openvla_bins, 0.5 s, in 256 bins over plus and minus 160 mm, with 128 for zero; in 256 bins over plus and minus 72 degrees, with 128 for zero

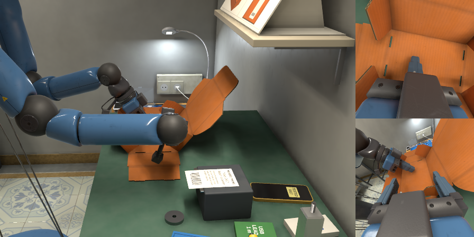R -45 10 1093, -14 -7 99, 98 12 15, 94. L -93 28 1250, 55 75 37, 8 39 -92, 0. Base. Camera 542, 1 -92 -40

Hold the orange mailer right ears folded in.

95 136 129 127 127 132 255 128 128 128 128 128 128 3 128 128 128
